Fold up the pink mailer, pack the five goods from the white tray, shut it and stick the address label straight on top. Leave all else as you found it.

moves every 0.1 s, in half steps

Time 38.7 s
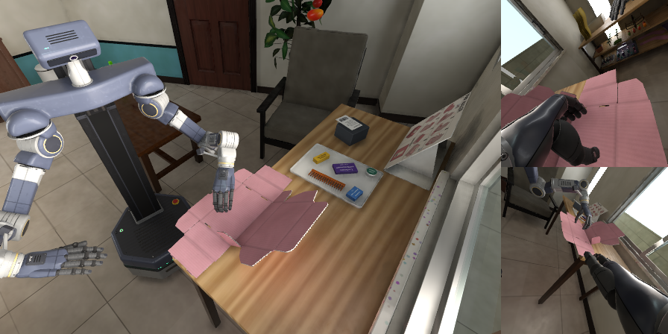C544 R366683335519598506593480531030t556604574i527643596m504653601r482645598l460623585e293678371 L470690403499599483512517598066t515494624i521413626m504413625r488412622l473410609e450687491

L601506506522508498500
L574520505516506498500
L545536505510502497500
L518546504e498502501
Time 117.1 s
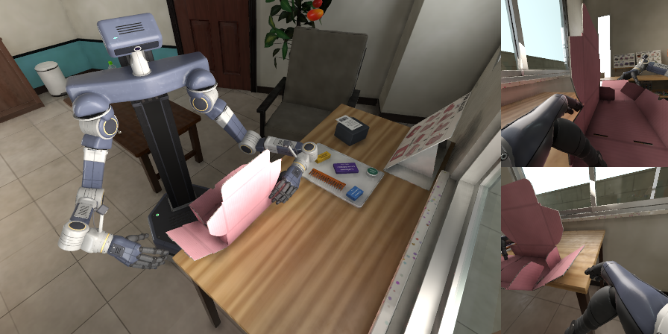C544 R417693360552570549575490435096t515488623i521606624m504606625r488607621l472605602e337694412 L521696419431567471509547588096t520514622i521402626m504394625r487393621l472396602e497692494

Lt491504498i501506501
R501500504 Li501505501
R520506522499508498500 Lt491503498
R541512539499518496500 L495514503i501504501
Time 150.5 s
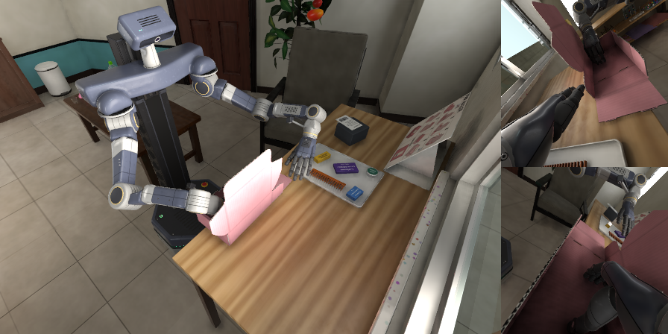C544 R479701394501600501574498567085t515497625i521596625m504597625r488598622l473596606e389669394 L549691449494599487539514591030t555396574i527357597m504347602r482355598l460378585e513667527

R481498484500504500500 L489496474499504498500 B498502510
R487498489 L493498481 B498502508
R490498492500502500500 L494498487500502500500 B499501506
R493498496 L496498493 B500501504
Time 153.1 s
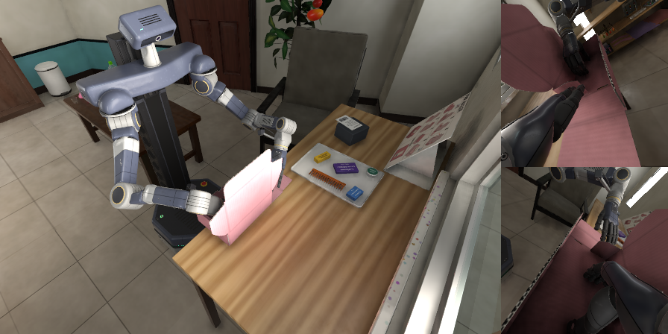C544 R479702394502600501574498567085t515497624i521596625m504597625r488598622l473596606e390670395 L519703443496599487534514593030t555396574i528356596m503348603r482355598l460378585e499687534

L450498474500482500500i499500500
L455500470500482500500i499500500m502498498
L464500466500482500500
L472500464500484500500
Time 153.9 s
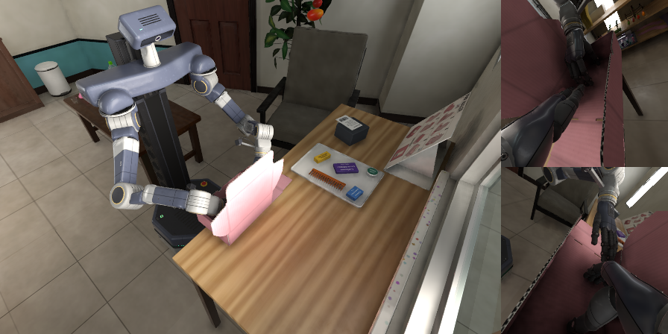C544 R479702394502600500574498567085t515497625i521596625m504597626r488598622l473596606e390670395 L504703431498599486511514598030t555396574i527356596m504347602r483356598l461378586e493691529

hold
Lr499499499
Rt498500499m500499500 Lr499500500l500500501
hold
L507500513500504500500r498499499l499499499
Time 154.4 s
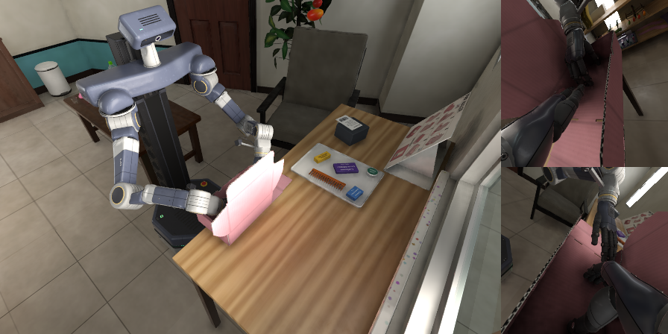C544 R479702394502600500574499567085t515497624i521596625m504597625r488598622l473596606e390670395 L504703431498599486511514598030t555396574i527356596m504347602r483356598l461378586e493691529

R498518499 L520498538500510500500r498498498l499499499
L529498556500516500500e507498535
R496518499m500498501 L533498562500518500500
L540498564502520499500r500500501
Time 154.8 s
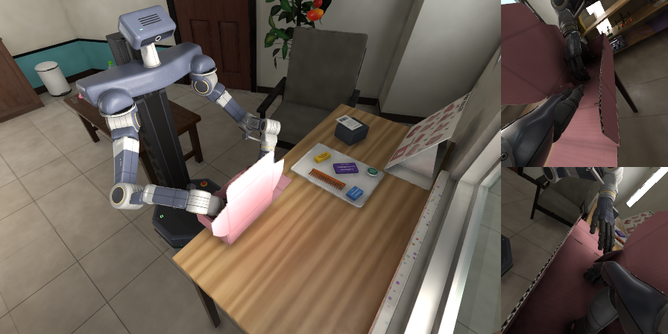C544 R479702394502600500574499567085t515496624i521596625m504597625r488598622l473596606e390670395 L510702441497599486521515597030t555396574i527356596m504347602r481354596l460377585e494691535

Rt498501501 L551500567502522499500r501501501
Rm500498502 L560500571501524502500
L566500571501524502500
L558500572502522499500
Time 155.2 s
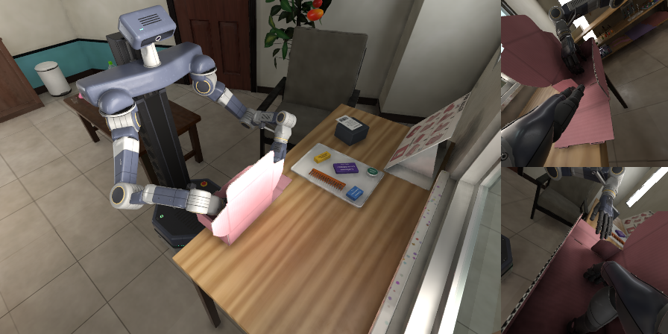C544 R479702394502600500574499567085t515496625i521596625m504597625r488598622l473596606e390670395 L523702457494599486538515591030t555396574i527356596m504347602r482355597l460377585e497688541

L542500572502520499500
Rt497501500 L506502571502516499500
L464504569500510500500e470522543
Rm499499501 L435504567e450538546
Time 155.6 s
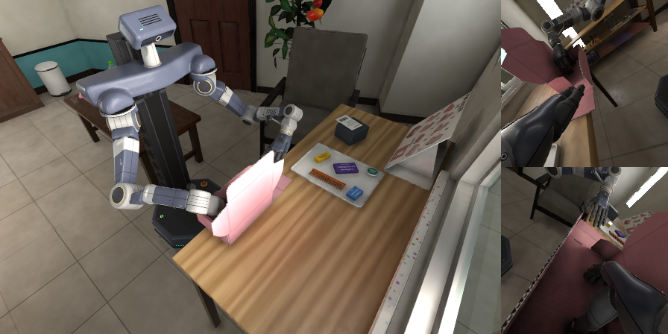C544 R479702394502600500574498567085t515496625i521596625m504597625r488598622l473596606e390670395 L525703473494599487549515586030t555396574i527356596m504347602r482355597l460377585e496689548

L424504565502504501500
L425504547
L431504512
L441504478502502501500
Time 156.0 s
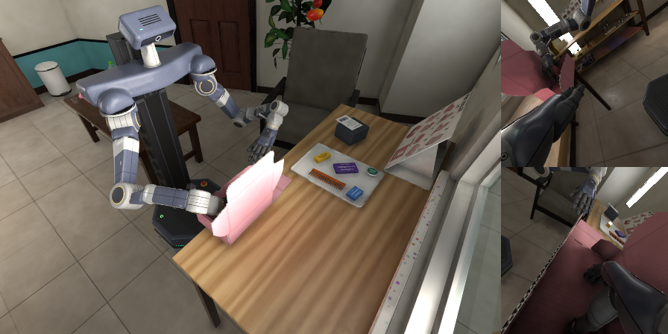C544 R479702394502600500574498567085t515496625i521596625m504597625r488598622l473596606e390670395 L509704483493599487551514585030t555396574i527356596m504347602r482355597l460377585e483697553

Rt498502500 L455502454
L479500445505502503500
Rm500499501 L510496450508504506500
L529492453511506510500
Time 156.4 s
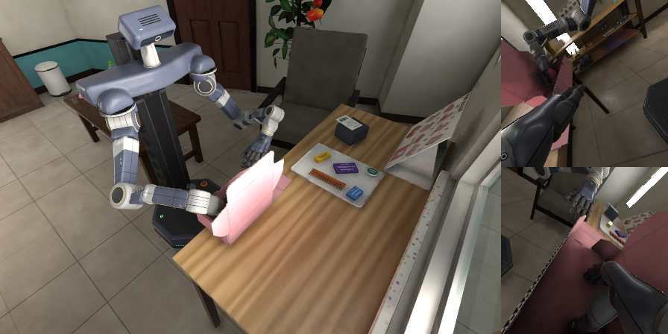C544 R479702394502600500574498567085t515497625i521596625m504597625r488598622l473596606e390670395 L504704473491599492552512584030t555396574i527356596m504347602r483355597l460377585e487696548

Rm501499501 L531490453511506510500r499500500
L522490449513502509500
Rt498502500 L513488447514500513500r498500500e548456456
Rt498502499 L502488446514500513500r498500500
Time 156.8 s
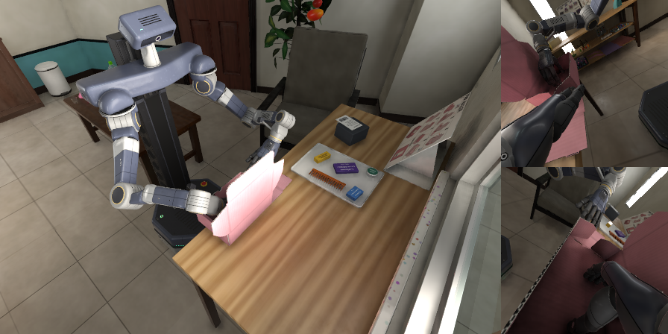C544 R479702394502600500574498567085t515497624i521596625m504597625r488598622l473596606e390670395 L509701462481598502554508583030t555396574i527356596m505348603r483356598l460377585e499686539

L488488447513498511500
L475490453513496511500m499498498
L468490459513494509500
Rt498502501 L466490466510494508500
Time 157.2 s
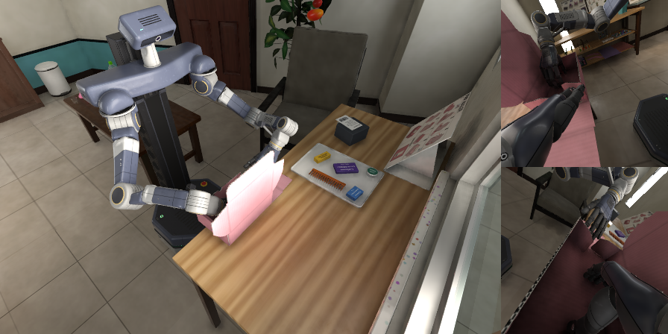C544 R479702394502600500574498567085t515497624i521596625m504598625r488598622l473596606e390670395 L505699452473596512552504586030t555396574i526357598m504346602r482356598l460377585e503681529

L464492474507496504500
Rm499498501 L461492479504498501500m500501500
L461494479504496501500
L471496485
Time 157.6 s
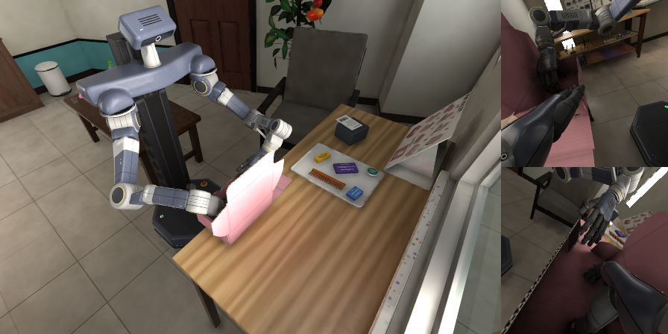C544 R479702394502600500574498567085t515497624i521596625m504597625r488598622l473596606e390670395 L496697447470594516549501587030t555396574i526357597m504347602r482356598l460377585e502681525

L486498493502500499500
hold
Li502499499
hold
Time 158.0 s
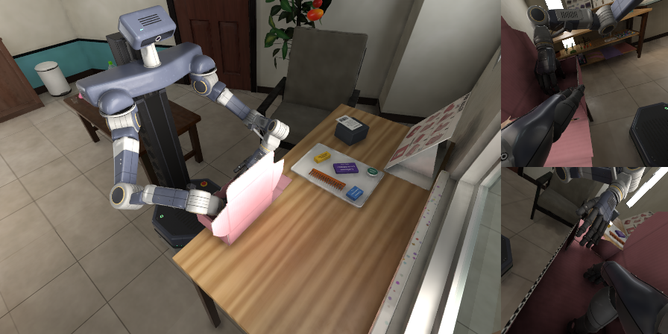C544 R479702394502600500574498567085t515497624i521596625m504597625r488598622l473596606e390670395 L495697446470594516548500587030t555396574i526356597m504347602r482356598l460377585e502681524

hold
Li501499499
L502502499i501500500
Li501501500
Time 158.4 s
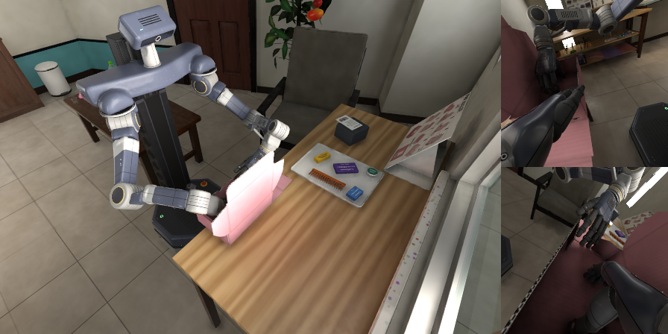C544 R479702394502600500574498567085t515497624i521596625m504597625r488598622l473596606e390670395 L495697446470594516549500587030t555396574i527355596m504347602r482356598l460377585e502681524

hold
hold
Rt498502501m500498501 L524510529487500491500
L549518560473500482500e482534573
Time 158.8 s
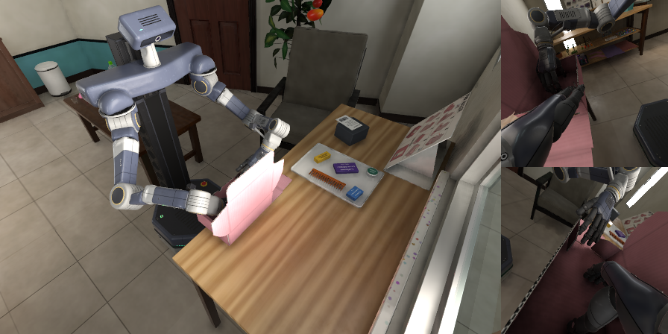C544 R479702394502600500574498567085t515497624i521596625m504597625r488598622l473596606e390670395 L497698448473595513549502587030t555396574i527356596m504347601r482356598l460377585e501683527

R496520499501498502500 L558520570468498480500e472538582
L553520569470498479500
Rt499501500i500499500 L539522570473494482500i499500501
Rt500505501i500497501m501498500 L524522576476486488500
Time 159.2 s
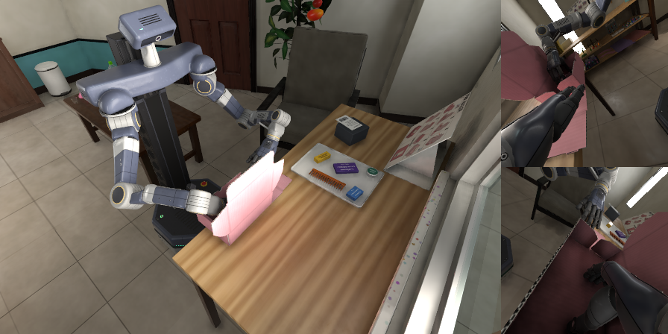C544 R479702394502600500574498567085t515497625i521596625m504597625r488598622l473596606e390670395 L510703465489598486546518587030t555396574i527356596m504347601r482356598l460377585e492692545

R495520497501498502500t500510501i500494501m501497500 L499522589480474495500
Rt500513501i500494501m500496500 L475524600482464503500
L462524601483460507500
L464528592485462506500
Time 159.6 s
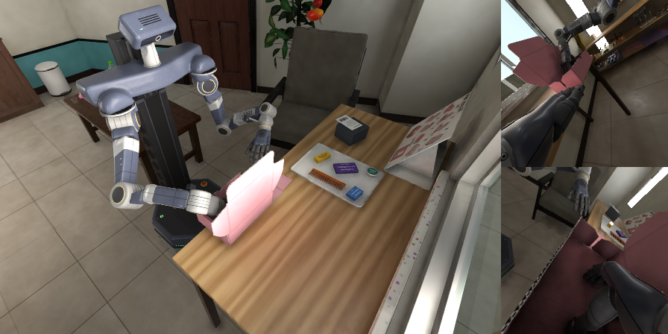C544 R478702394501600500573499568081t516498625i521593626m504596625r488598622l473596606e390670394 L505708487495595468521532592030t555396574i527356597m504347601r482356598l460377585e462707551

Rt500510501 L475546562489470505500
Rt500507501i500498500m500498501 L485564531491476504500
Rt500504501i500499500 L494570510492480502500
Rt499503501i500501500m500499501 L503562497494484502500
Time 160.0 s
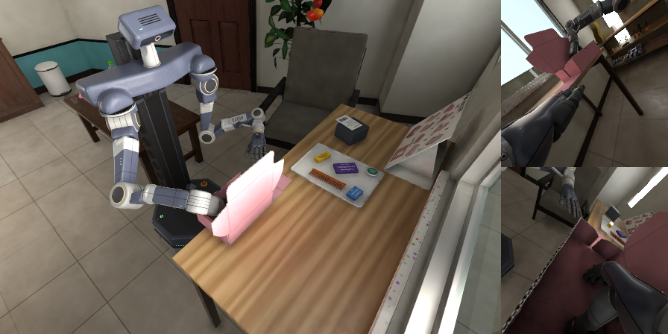C544 R479702394501600500573499568081t516498625i521593626m504596625r488598622l473596606e391670394 L503722493499592460503540591030t555396574i527356597m504347601r482356598l460377585e438709537

Rt499502500 L522536482
Rt499501500i500502500 L537508469500498500500
Rt499505500i500499500 L535482468502502499500
Rt499506500i500498500 L526462474502506499500
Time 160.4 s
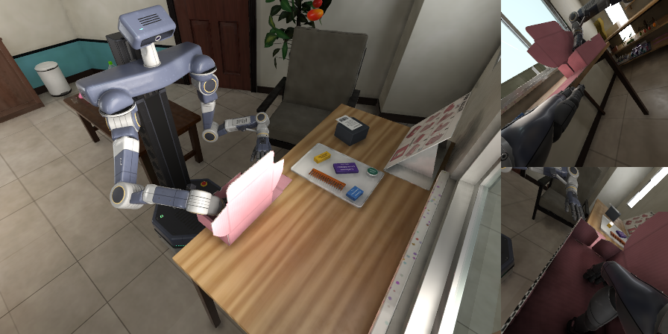C544 R479702394501600500573499568082t516498625i521594626m504595625r488598622l473596606e391670394 L510722487499592460502540592030t555396574i527356597m504347602r482356598l460377585e442709541

Rt499506501 L525446483504514499500
Rt499504501i500501500 L528436488506522498500m500501502e604482566
Rt499503501 L529432484508526500500m499501502e620468562
Rt499502500i500502500m501500500 L527434476508526500500m499500500e618458541
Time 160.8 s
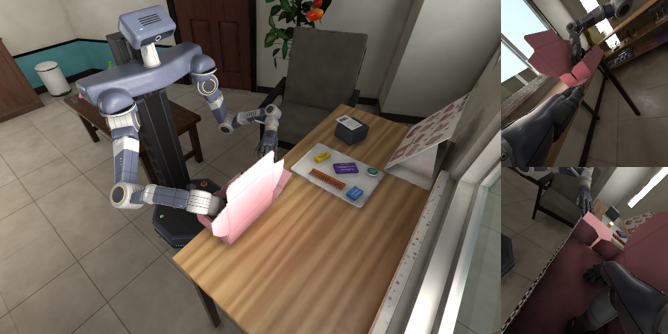C544 R479702394501600500573499568082t516498625i521594626m504595625r488598622l473596606e391670394 L516708484493594466518535592029t555396574i527356597m505349604r482356598l460377585e464705553

Rm500501500 L522434467506526498500m499498498
Rt499504500m500501500 L521436461506526498500m500497497
Rt499503501 L515438455508526498500m500497497
Rt499502500 L506438453507526496500i497499499
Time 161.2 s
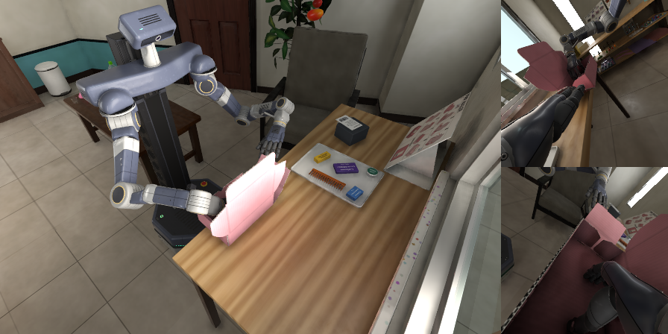C544 R479702393501600500574499568083t516498625i521595626m503595624r488598622l473596606e391670394 L520694475489596474538528588029t555396574i529356597m504348604r482356598l460377585e488693554

Rt499501500 L493442450507524496500
L478448448507520496500i499500500m500497497
Rm501501501 L465456447507510496500m500497496
L461462452507502496500m500498497e528472474
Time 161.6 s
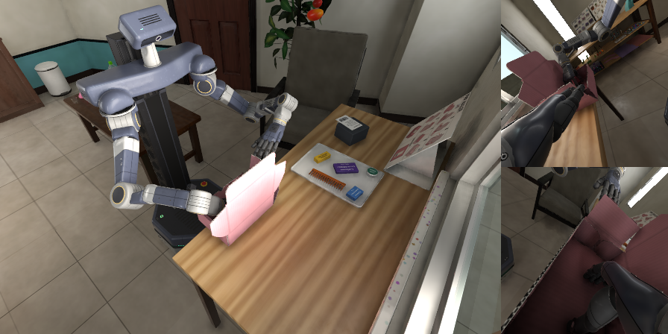C544 R479702393501600500574499568083t516497624i521595626m503595625r488598622l473596606e390670394 L515683464489598481549522584030t555396574i526356597m504346602r482356598l460377585e501683546

Rt499501500i500501500 L473478470505500497500
Lm500498497
Rt499500500
hold
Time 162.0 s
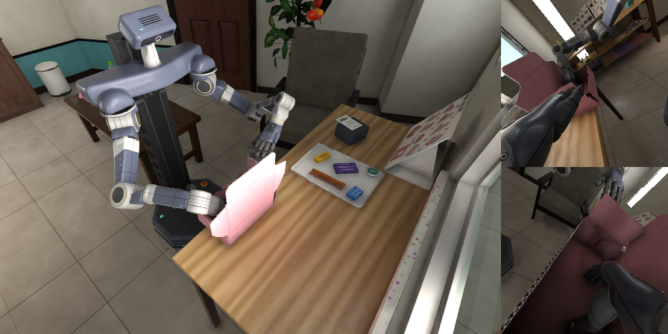C544 R479702393502600500574499568083t516497624i521596626m503595625r488598622l473596606e390670394 L513682462490598483549520585030t555396574i526356597m504346600r482356598l460377585e503681545

L503502503m500499499
L523514525501496498500
L543524547505492495500
L544528548505490488500m500500501
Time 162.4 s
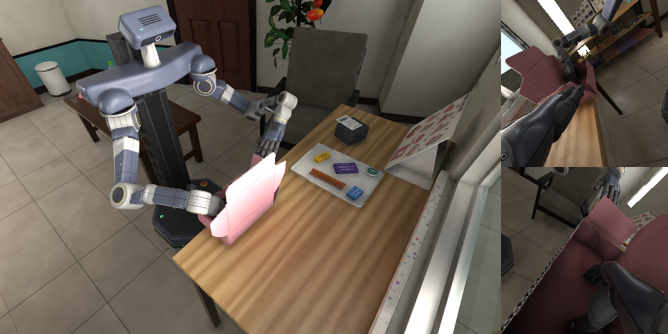C544 R479702393502600500574499568083t516497624i521596626m503595625r488598622l473596606e390670394 L519685469493599484546517587031t555396574i526356597m504345600r482356598l460377585e502682548

L535526540505488480500m500501501
L528524534505486474500
L524520529505486472500m500499499
L513510517504492482500m500500501
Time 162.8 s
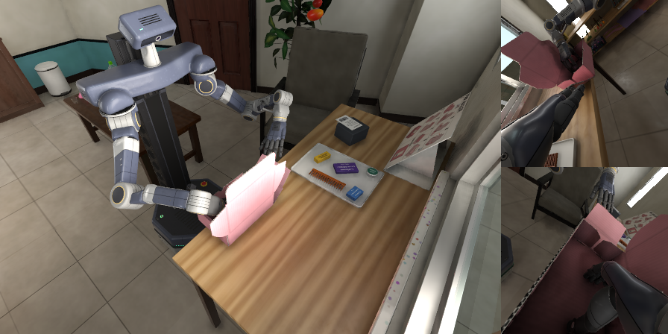C544 R479702394502600500574499568083t516497624i521596626m503595625r488598622l473596606e390670394 L526690476513598488540506592031t555396574i526356597m504345600r482356598l460377585e498686554

L503502503m500501501
hold
hold
Lm500501500
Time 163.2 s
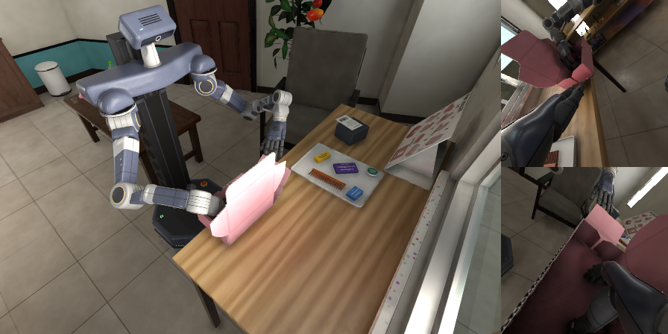C544 R479702394502600500574499568083t516497624i521596626m503595625r488598622l473596606e390670394 L527690476514598488540506592029t555396574i526356597m504350606r482356598l460377585e497686554

Lm500501500
Lm500497495
L498498499
hold
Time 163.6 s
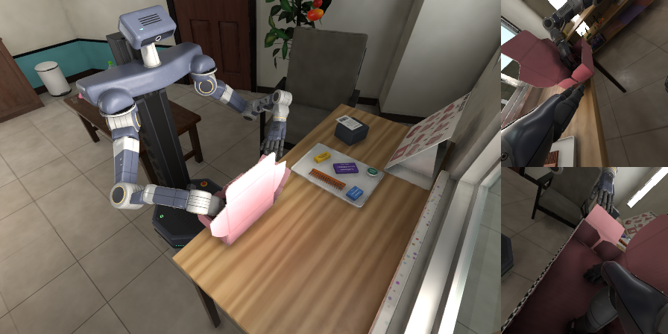C544 R479702394502600500574499568083t516497624i521596626m503595625r488598622l473596606e390670395 L526690476514598488539506592028t555396574i526356597m504350607r482356598l460377585e497686554

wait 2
Lt504502501i500502502m500497496
Lt519519511i499510510m500502501r501502502
Lt522547530i496523520m500518512r502510510l502503504
Lt500575544i495531523m500534517r504521517l506509510
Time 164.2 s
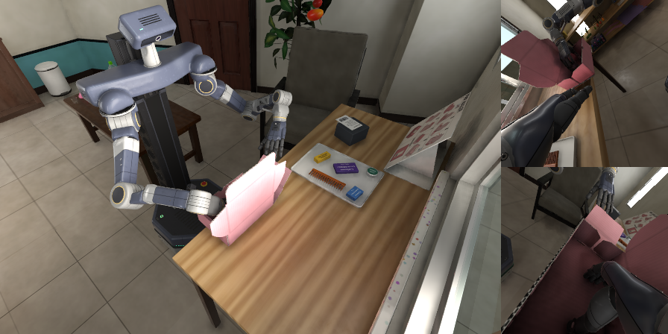C544 R479702394502600500574499568083t516497624i521596626m503595625r488598622l473596606e390670395 L526690476514598488540506592038t573414586i525367607m504355612r483359601l460377586e497686554

Lt456590540i496523515m500537514r504530519l508511511
Lt445572522i498517509m500522506r503520512l509512511
Lt458542504m500511501r502517507
Lt482519497m500504500l503505504
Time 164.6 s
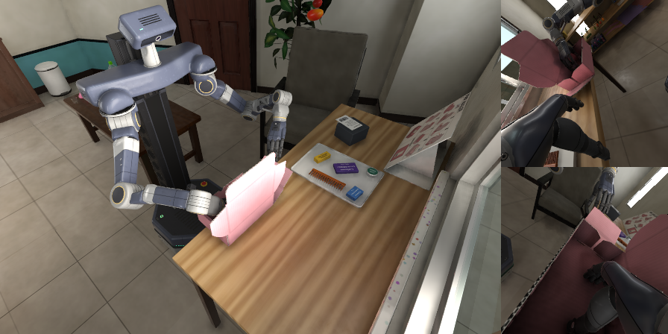C544 R479702394502600500574499568083t516497624i521596626m503595625r488598622l473596606e390670395 L526690476514598488540506592096t526505625i521394624m504391625r487387620l470392600e497686554

Lt489507498l502503502
hold
hold
R496518501501500502500 L499508473483498492500t499491501i500512501m500509500r500508500l500506504
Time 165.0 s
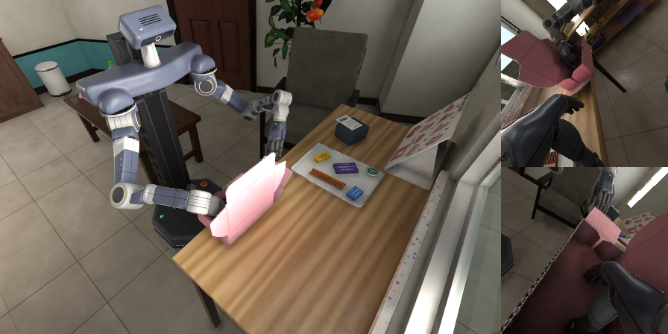C544 R479702394502600500574499568083t516497624i521596626m503595625r488598622l473596606e390670395 L526690476514598488540506592096t515512623i521394624m504393625r487393622l472395602e497686554

R496518501501502502500 L500516446467496486500t500489501i500516501m500512500r500512500l500509505
R498518501502504501500 L503518439463496485500t500486501i500514501m500512500r500512500e454542491
R499518502 L503514439463498485500t500488500i500512500m500512500r500512500l501507503
R499518502501502502500 L500502446463500487500t500488500i500505500m500512500r500512500l501510503
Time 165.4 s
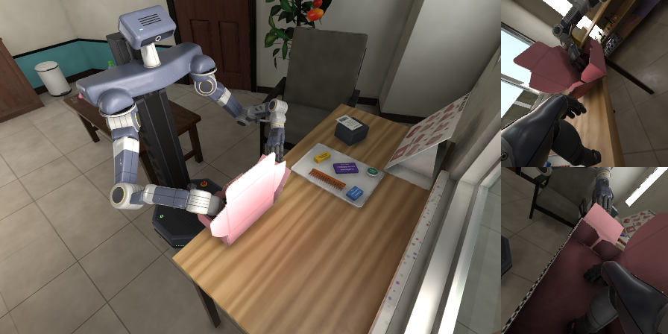C544 R479702394501600500575499566084t515496624i521596626m504594625r488598622l473596606e390670395 L527693463524590463539526588072t515497624i521412626m504408625r488408622l472405607e488695552

L496488453462502487500t500495500i500504500m500511500r500511500l500510502
L493476458460504490500t500495500i500503500m500505500r500505500l500508501
L492468461461508494500t500496500m499500500r500503500
L493466458465510495500t501482498i500509499m500502499r500501500
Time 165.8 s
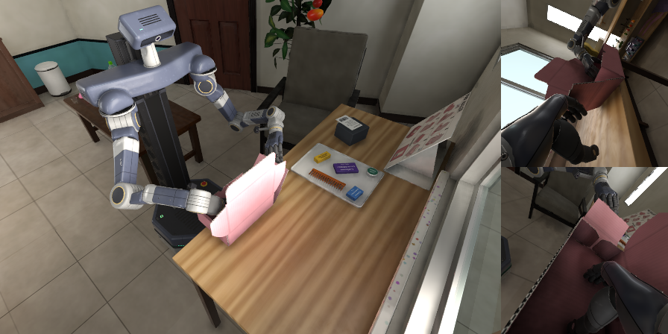C544 R479702394502600500576499566084t515496624i521596626m505594624r488598622l473596606e390670395 L526688452528573438544547576057t515489624i521418625m504418625r488417622l473416609e480700549

L490470455470512497500t502470495i500516498m500507499
L490470453481516499500t500502500i500499500m500501500
L487470452492518500500
L479474452498514501500m500496501
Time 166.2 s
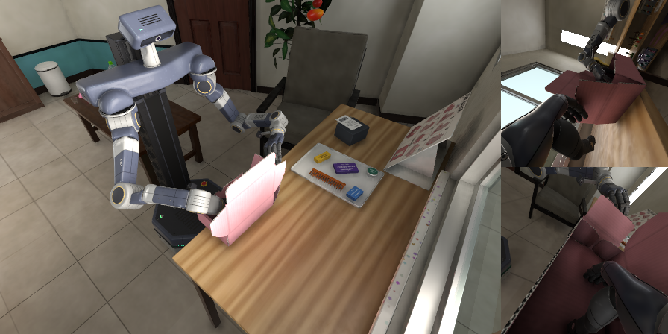C544 R479702394502600500576499566084t515496624i521596626m505594624r488598622l473596606e390670395 L524681441521563425553558562044t516480624i521422625m504421625r488418622l473416609e485698544

L469480454500508500500m500497501
L467490461
L468498465e502498491
L473508468m500498500
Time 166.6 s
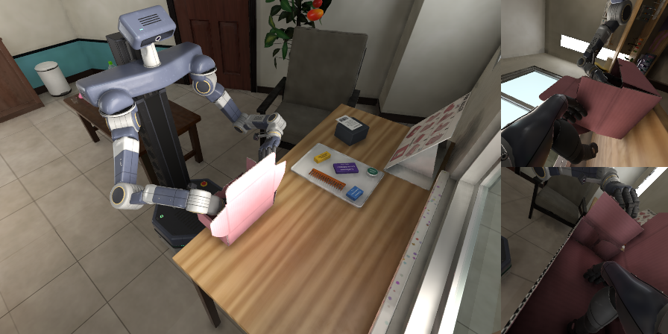C544 R479702394502600500576499566084t515496624i521596626m505594624r488598622l473596606e390670395 L517678432518563424555558561054t515487624i521419625m504418626r488418622l473416609e487696541

L476514471m500500499
L476518473
L476518473i501499500m500501500
L476520471
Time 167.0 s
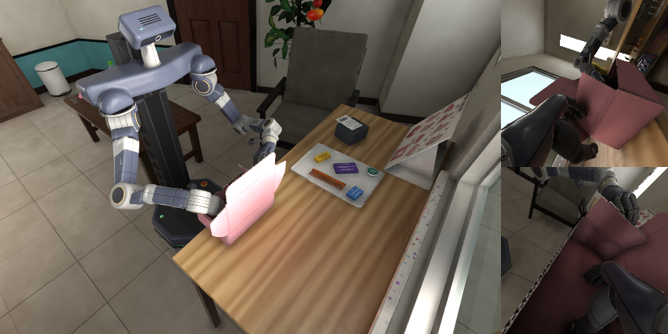C544 R479702394502600500576499566084t515495624i521596626m505594624r488598622l473596606e390670395 L512681426518562424555558560053t515487624i520421625m504418625r488418622l473416609e486697538

L476522471
L476520471503500497500i501497501
L476518473505500495500i501496501
L485518481511500489500
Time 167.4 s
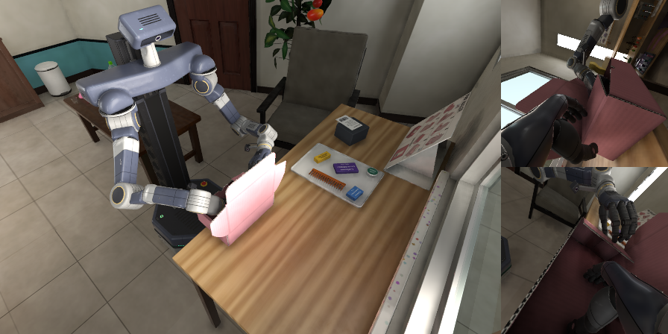C544 R479702394502600500576499566084t515495624i521596626m505594624r488598622l473596606e390670395 L507685421519563425556556561054t515487624i521418626m504418625r488418622l473416609e485698536

L491516490520500482500i501498500
L494512493524500479500
L495514495524500479500i501500500e535476493
L495514495522500480500i501501500
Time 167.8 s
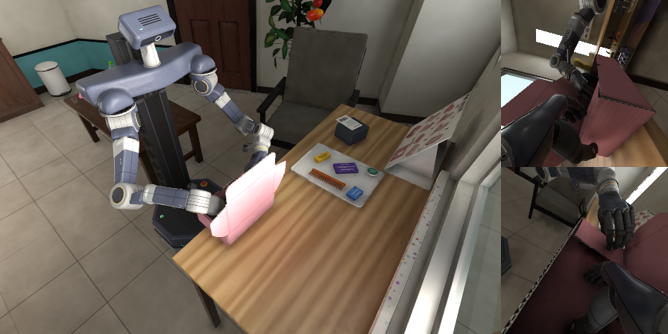C544 R479702394502600500576499566084t515496624i521596626m505594624r488598622l473596606e390670395 L506688419529571436562537569055t515487624i521416626m504418625r488418622l473416609e491694534

L497512495520500482500
L497506497513500488500i501502500
hold
L500502500502500499500
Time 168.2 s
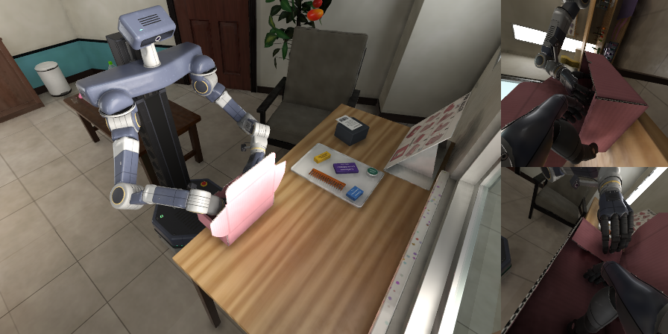C544 R479702394502600500576499566084t515496624i521596626m505594624r488598622l473596606e390670395 L506690419536574443565524572055t515487624i522417626m504418625r488418622l473416609e494691532

Li500502500
hold
L500504500i500502500
L499510498505500497500i500503500
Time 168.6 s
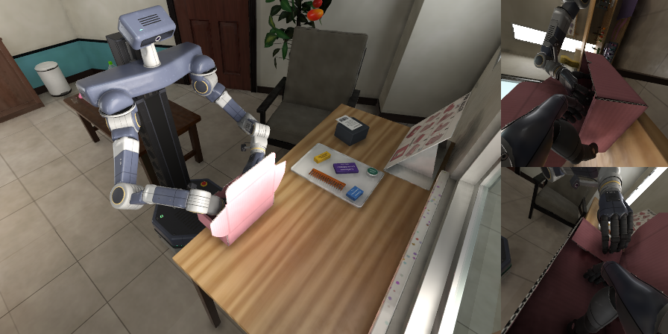C544 R479702394502600500576499566084t515496624i521596626m504594624r488598622l473596606e390670395 L506690419536574443565524572054t515487624i521418625m504418625r488418622l473416609e494691532

L499518498510500491500
L498522499513500488500
L498524499513500488500
L497524497513500488500
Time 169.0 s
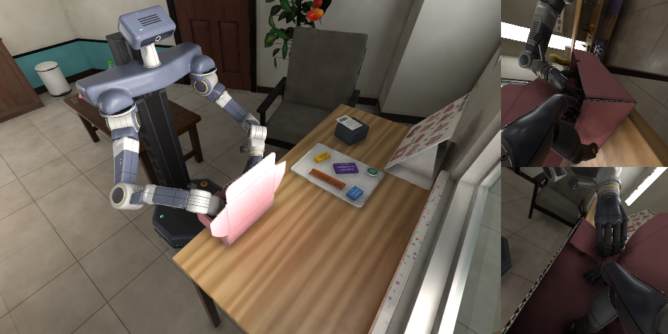C544 R479702394502600500576499566084t515496624i521596626m505594624r488598622l473596606e390670395 L506694419542576450567512574054t515487624i521419625m504418625r488418622l473416609e496689531

L499522496511500489500
L502512499509500494500i501501500
hold
L500502500i501500500
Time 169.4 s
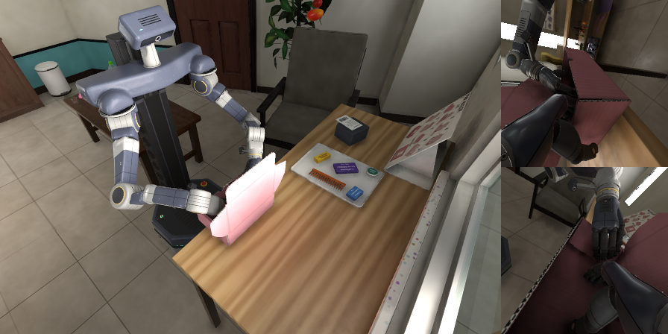C544 R479702394502600500576499566084t515496624i521596626m505594624r488598622l473596606e390670395 L506697418545577454567505574054t515487624i521419625m504418625r488418622l473416609e497688529

hold
Lt500496500m500504500r500504500l500505500
L500504500509500502500t500495500i500501500m500505500r500505500
L498508499516500506500m500505500r500505500l500505500
L498510499519500508500t500496500i500501500m500505500r500505500l500505500
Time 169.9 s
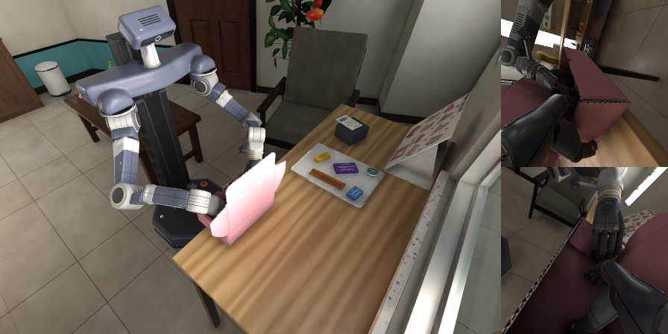C544 R479702394502600500576499566084t515496624i521596626m505594624r488598622l473596606e390670395 L505697418543580459567502574048t515483624i521418625m504423625r488423622l473421609e498686527

L500508500520500507500t500496500m500505500r500505500l500505500
L499508498520500507500t499501500m500502500r500505500l500505500
L499508498518500506500t500495499i500504500r500501500l500501500
L501506502513500503500l500499500
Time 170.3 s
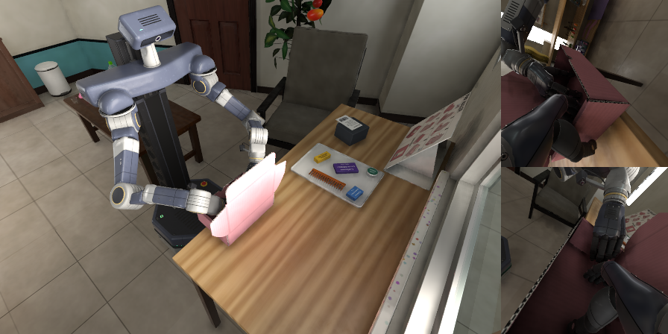C544 R479702394502600500576499566084t515496624i521596626m505594624r488598622l473596606e390671395 L505699419539588472567494574043t515480624i521420625m504425625r488428622l472426609e501681521

L502504501508500500500t500493499i500504499m500502499r500501500l500499500
L502502501506500500500i500504500m500504499l500501500
L503502503506500498500t500495500i500505500m500504499l500502500
L503500503506498498500t501494500i500505500m500504500r500501500
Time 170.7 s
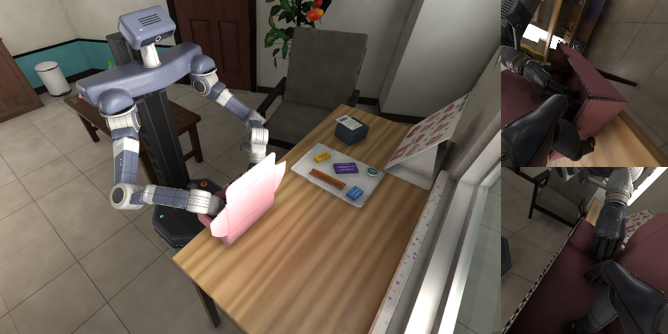C544 R479702394502600500576499566084t515496624i521596626m505594624r488598622l473596606e390670395 L506700420539589476567490574036t515476624i521423625m504427625r488429622l472427609e502679520

L503500503506498498500t501493499i500506499m500505499r500502500l500502500
L505500503506500498500t501493499i500506499m500505499l500502500
L505500503508500498500t501493499i500507499m501506499r500503500l500503500
L503500503508500498500t501493498m501506499
